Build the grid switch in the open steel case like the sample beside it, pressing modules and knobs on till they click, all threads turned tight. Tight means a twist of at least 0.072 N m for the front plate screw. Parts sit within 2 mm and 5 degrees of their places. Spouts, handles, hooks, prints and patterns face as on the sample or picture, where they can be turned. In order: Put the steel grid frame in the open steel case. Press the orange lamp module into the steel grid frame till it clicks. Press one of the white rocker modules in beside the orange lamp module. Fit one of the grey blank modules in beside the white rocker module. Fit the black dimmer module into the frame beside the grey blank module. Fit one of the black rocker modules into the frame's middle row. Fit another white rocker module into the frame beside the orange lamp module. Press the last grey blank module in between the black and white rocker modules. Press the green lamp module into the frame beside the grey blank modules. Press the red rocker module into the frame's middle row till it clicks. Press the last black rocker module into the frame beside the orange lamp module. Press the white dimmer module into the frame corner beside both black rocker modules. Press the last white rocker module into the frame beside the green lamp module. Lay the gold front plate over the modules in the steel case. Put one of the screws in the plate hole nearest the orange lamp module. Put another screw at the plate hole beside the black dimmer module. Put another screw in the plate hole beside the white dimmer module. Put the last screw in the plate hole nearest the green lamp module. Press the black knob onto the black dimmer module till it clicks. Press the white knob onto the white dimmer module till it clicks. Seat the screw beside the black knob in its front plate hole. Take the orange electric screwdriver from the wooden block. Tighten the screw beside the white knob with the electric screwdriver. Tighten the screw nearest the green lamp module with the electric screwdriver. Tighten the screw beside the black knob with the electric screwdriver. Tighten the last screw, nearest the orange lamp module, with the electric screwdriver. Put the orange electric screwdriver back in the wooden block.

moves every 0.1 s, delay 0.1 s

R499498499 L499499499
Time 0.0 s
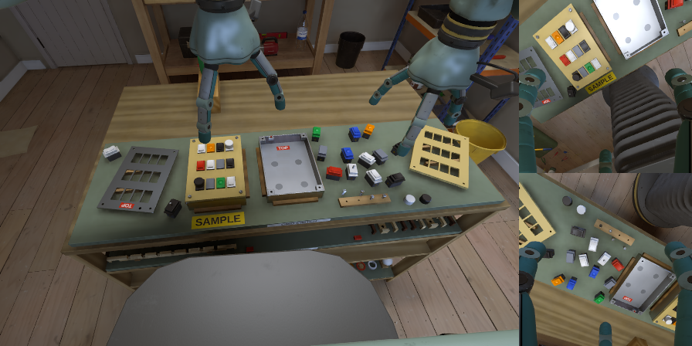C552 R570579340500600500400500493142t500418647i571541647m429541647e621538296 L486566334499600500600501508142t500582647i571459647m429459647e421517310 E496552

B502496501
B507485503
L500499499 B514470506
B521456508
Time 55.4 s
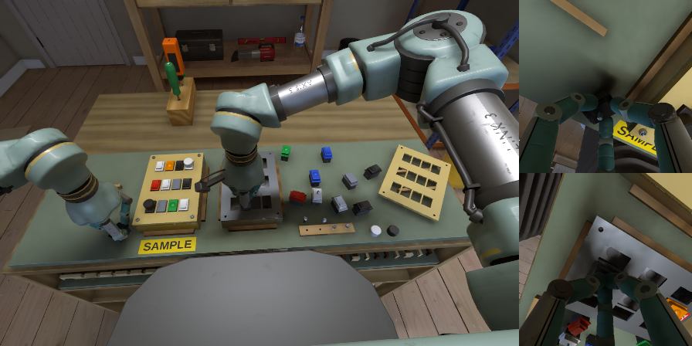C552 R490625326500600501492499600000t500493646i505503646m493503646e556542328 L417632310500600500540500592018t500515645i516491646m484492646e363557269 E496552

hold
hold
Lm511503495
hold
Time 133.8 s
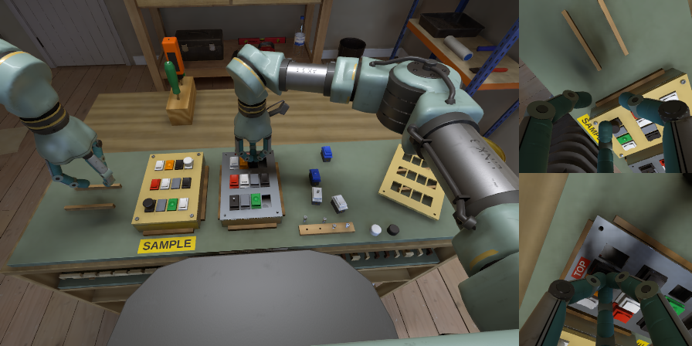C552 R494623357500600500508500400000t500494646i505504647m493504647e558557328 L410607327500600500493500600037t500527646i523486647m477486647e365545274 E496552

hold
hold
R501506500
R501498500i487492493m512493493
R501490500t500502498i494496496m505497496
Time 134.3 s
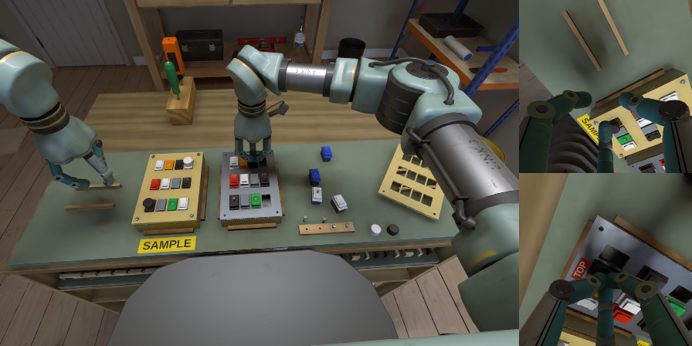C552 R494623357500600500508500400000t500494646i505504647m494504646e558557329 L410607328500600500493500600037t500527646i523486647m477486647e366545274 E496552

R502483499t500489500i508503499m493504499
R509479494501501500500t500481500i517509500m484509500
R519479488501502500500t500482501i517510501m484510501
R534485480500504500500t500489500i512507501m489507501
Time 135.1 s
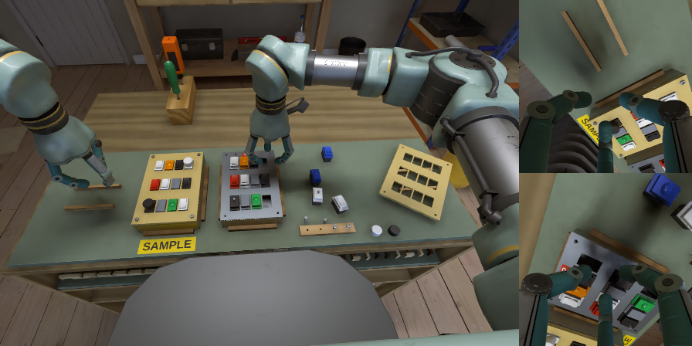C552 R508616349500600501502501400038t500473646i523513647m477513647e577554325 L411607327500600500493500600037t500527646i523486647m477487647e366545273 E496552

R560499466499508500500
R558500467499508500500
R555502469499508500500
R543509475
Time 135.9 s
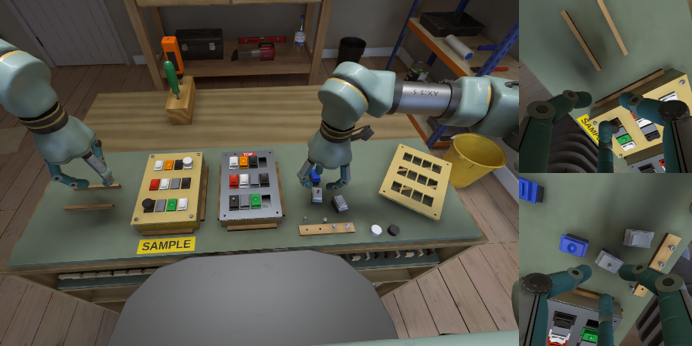C552 R535620334500600500489500401038t500473646i523513647m477514647e602557313 L410607327500600500493500600037t500527646i523486647m477486647e365545273 E496552

R501500499
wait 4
R500499499
hold
R500499499
hold
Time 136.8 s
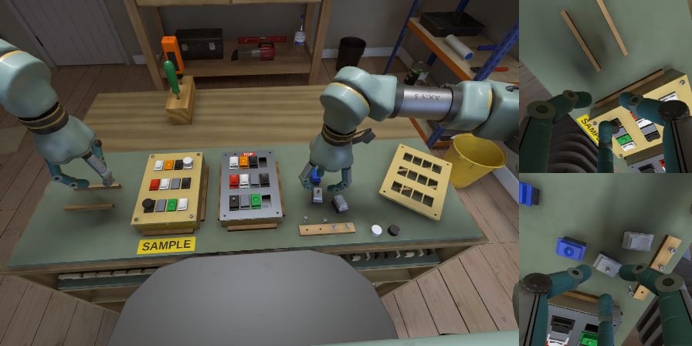C552 R535621334500600500489500401038t500473646i523513647m477514647e602558313 L410607327500600500493500600037t500527646i523486647m477486647e365545273 E496552

hold
R501508499
R501516499
R501523499
R501523499
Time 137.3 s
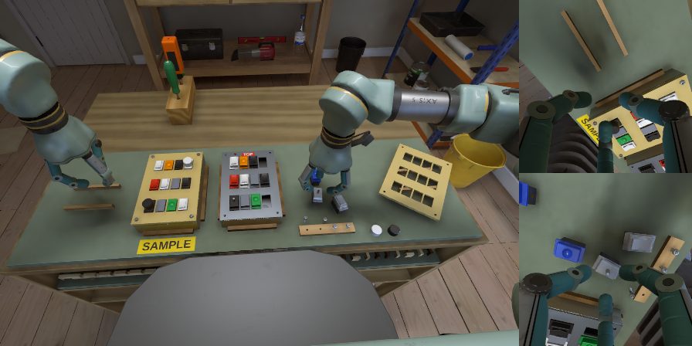C552 R535625334500600500489500401038t500473646i523513647m477514647e602560313 L410607327500600500493500600037t500527646i523486647m477487647e365545273 E496552

R501520499
R501516499
R501510499
hold
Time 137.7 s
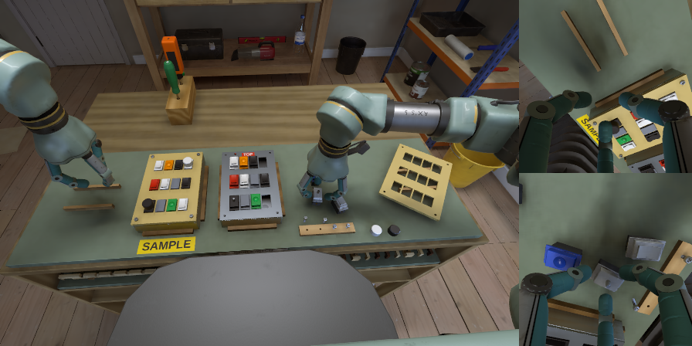C552 R535630334500600500489500401038t500473646i523513647m477514647e602563313 L410607327500600500493500600037t500527646i523486647m477486647e365545273 E496552

hold
Rt500504500i496498500m504498500
Rt500505500i495497500m504497500
Rt500505500m504497500
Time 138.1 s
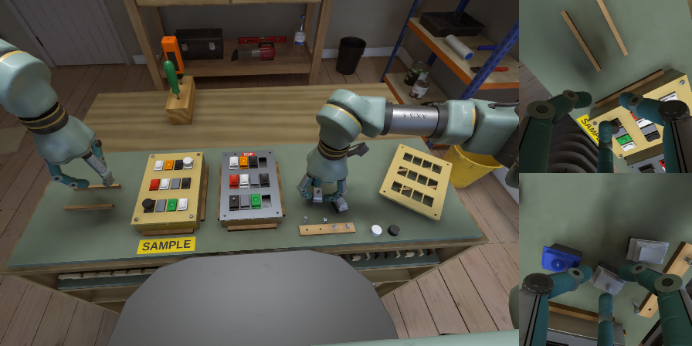C552 R535631334500600500489500401032t500476646i520512647m479512647e602564313 L410607327500600500493500600037t500527646i523486647m477486647e365545273 E496552

Rt500505500i495497500m504497500
Rt500502500i499499500m502499500
Rt500503499i495497498m505497498
Rt500506497i491495495m509495495
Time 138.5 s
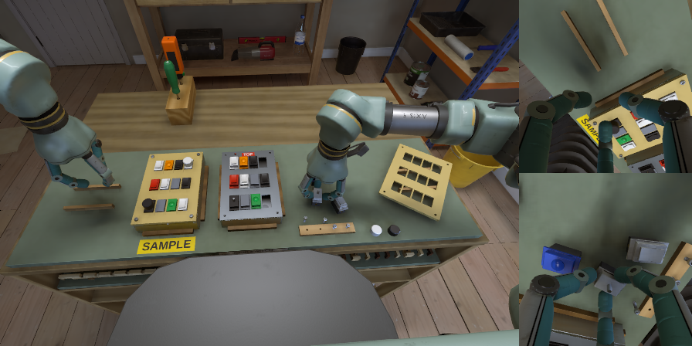C552 R535631334500600500489500401024t500480646i517510647m482510647e602564313 L410607327500600500493500600037t500527646i523486647m477486647e365545273 E496552

Rt500508496i488493494m511494494
hold
Rt500506498m510496496
R500497499t500505498i490496495
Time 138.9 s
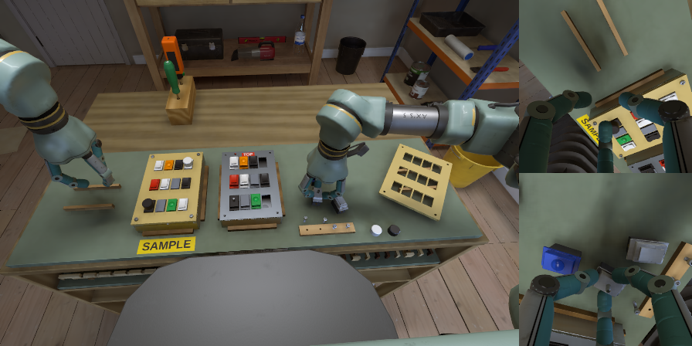C552 R535631334500600500489500401020t500482645i516508646m483508645e602564313 L410607327500600500493500600037t500527646i523486647m477486647e365545273 E496552

R500485499
R500471499
R498455501
R493448504500499500500
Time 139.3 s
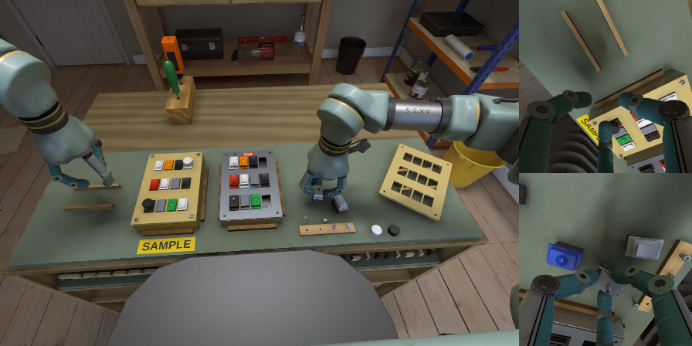C552 R535627334500600500489500401020t500482645i516508646m483508646e602562313 L410607327500600500493500600037t500527646i523486647m477486647e365545273 E496552

R478455514501497500500
R461468526502494500500
R447483535503491500500
R439492541503490499500
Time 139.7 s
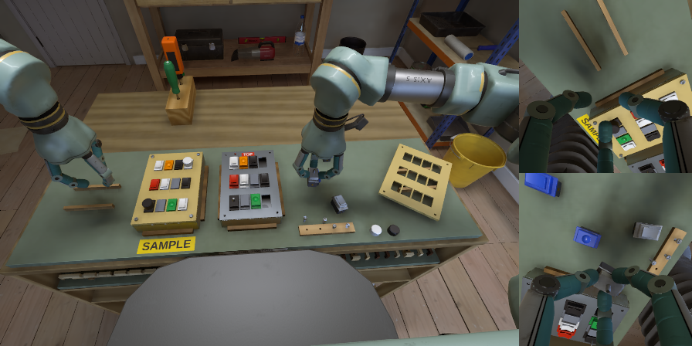C552 R526613341500600501493501400020t500482645i516508646m483508646e593553319 L410607327500600500493500600037t500527646i523486647m477487647e365545273 E496552

R437497542503490500500
R439499541503491500500
R448503535503492500500
R459509527503494500500
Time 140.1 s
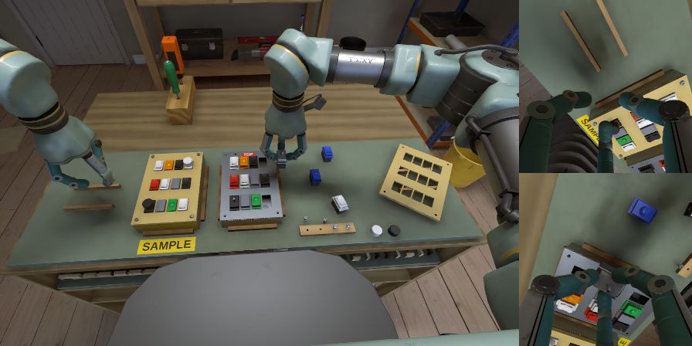C552 R508613353500600504503504400020t500482645i516508646m483508646e574551325 L410607327500600500493500600037t500527646i523486647m477486647e366545272 E496552

R474516517
R486521509502498501500
R495517504i489497496m511497496
hold
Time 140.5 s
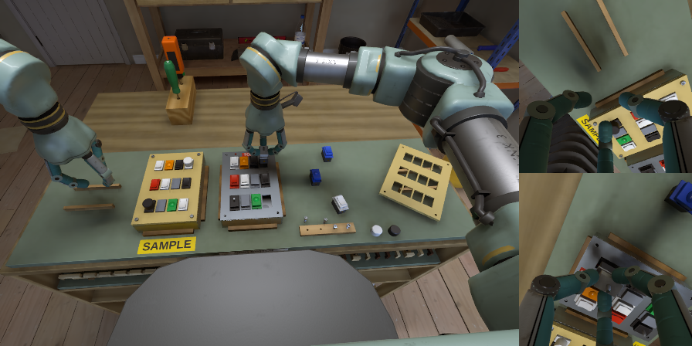C552 R501618358500600505507505400020t500482645i516508646m483508646e566553327 L411607327500600500493500600037t500527646i523486647m477486647e366545272 E496552

hold
Ri489496495m511496495
hold
hold
hold
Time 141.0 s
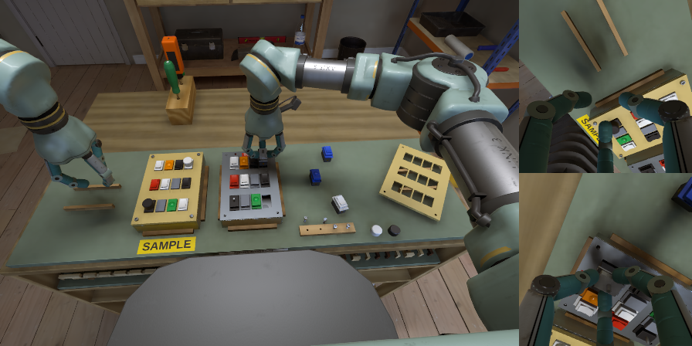C552 R501620358499600506507506400020t500483645i516508646m484508646e566555327 L410607327500600500493500600037t500527646i523486647m477486647e366545272 E496552

hold
hold
R502498498
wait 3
R501500499
R501501499499500499500i488497495
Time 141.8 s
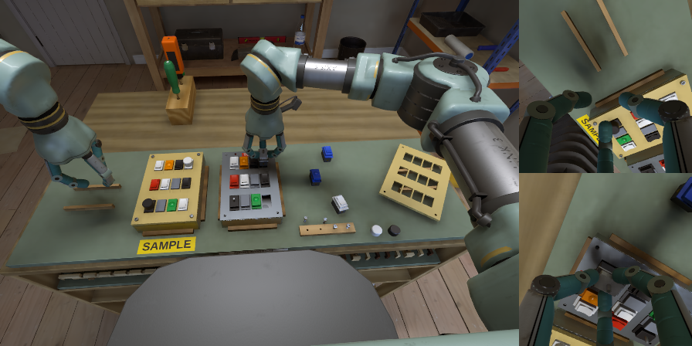C552 R501620358499600506507506400020t500483645i516508646m484508646e566555327 L410607327500600500493500600037t500527646i523486647m477486647e366545272 E496552

R500503499
R500504499
R500506499500500500500
R501507499
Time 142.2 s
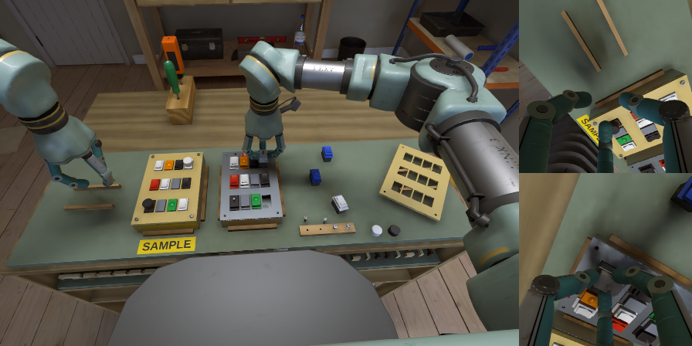C552 R501621358500600505507505400020t500483645i516509646m483508646e565556327 L410607327500600500493500600037t500527646i523486647m477486647e366545272 E496552

R501506499
hold
Rt500504499m512497495
hold
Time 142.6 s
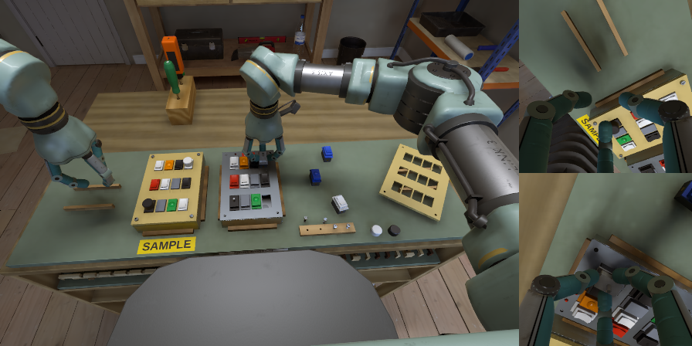C552 R501623358500600505507505400020t500483645i516509646m484509646e565557327 L410607327500600500493500600037t500527646i523486647m477486647e366545273 E496552

hold
R501500499t500502499i494498498m506498498
Rt500500499i499500500m500499500
Rt500498500i501501500m499501500
R501498499t500497500i502502500m498502500
Rt500496500i503502500m497502500
